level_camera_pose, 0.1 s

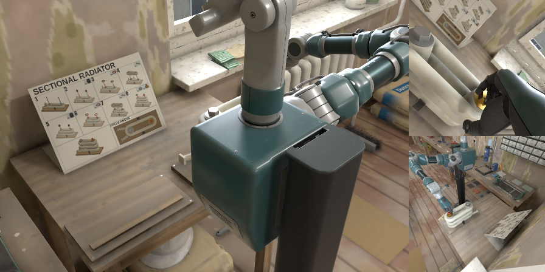R 183 734 1236, 0 100 1, -78 -1 62, 35, tips 15 12 124, 16 80 125, 6 43 74, -10 40 66, -22 39 59. Base. Camera 941, -1 59 81, 100 1 0
R546684559500600501422499562035t500500500i500500500m500500500r500500500l500500500 B500500500

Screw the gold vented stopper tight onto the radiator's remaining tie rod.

R545684565500600501421500562036t500499500i500502500l500501500 B500500501
